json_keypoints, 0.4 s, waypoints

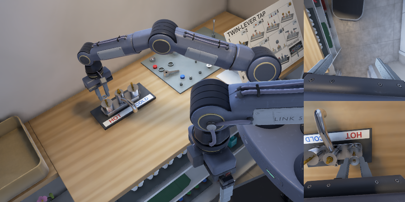R 582 -535 117, 0 0 -100, 96 27 0, 25. L 427 127 382, 0 0 -100, 0 100 0, 110. Base. Camera 591 428 974, -15 -69 -71, -93 35 -14
{"right": {"points": [581.6, -535.4, 236.6, 560.0, -541.5, 116.6, 603.3, -529.4, 116.6]}, "left": {"points": [427.3, 126.7, 501.9, 427.1, 191.9, 382.0, 427.1, 61.9, 381.9]}, "base": [0.0, 0.0, 0.000]}

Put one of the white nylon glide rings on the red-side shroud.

{"right": {"points": [581.5, -536.0, 227.2, 562.1, -541.4, 107.2, 600.7, -530.6, 107.2]}, "left": {"points": [427.3, 126.8, 501.9, 427.2, 191.9, 381.9, 427.2, 61.9, 381.8]}}
